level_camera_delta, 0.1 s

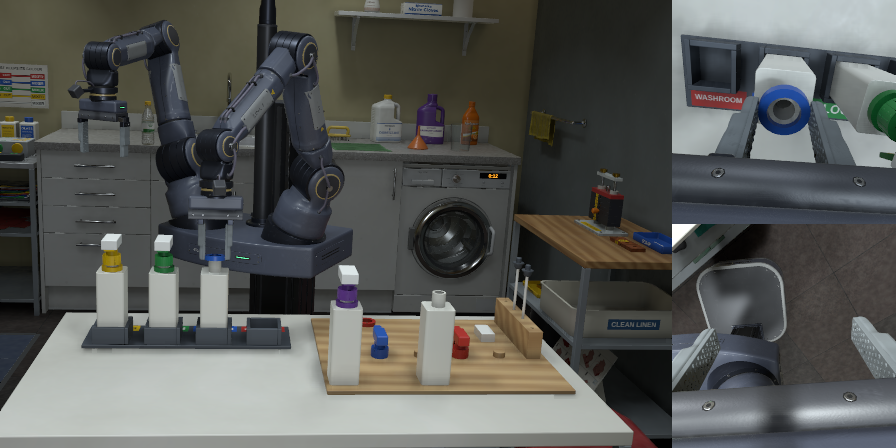R -553 279 1950, 0 100 0, -91 0 41, 110. L -231 438 1616, 1 99 -11, -99 0 -12, 41. Base. Camera 635, 1 22 98, 100 -5 0

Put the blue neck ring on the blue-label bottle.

R500500500 L500504499512501502492 B500500500
